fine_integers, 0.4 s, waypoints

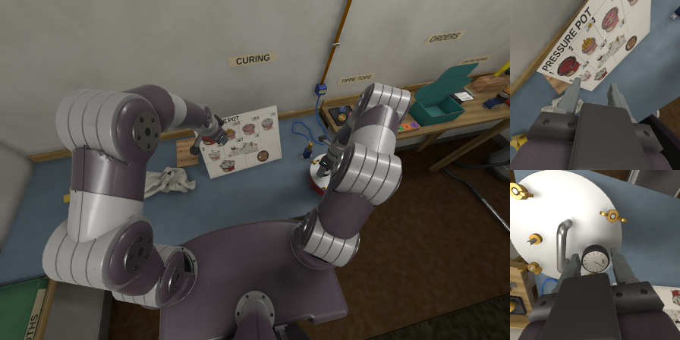R 368 -411 138, 0 0 -100, -43 90 0, 57. L 505 28 322, 43 -16 -89, -73 -64 -24, 53. Base. Camera 8 -15 890, 49 -10 -87, -20 -98 0
36760,-41096,13802,6868,-30616,-1,5736,50516,2776,32157,-27109,13104,-7232,5259,0,0,0

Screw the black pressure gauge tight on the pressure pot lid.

36700,-41093,13863,19589,-24504,1,5735,50514,2772,32153,-27116,13102,-7243,5259,2,16,-2
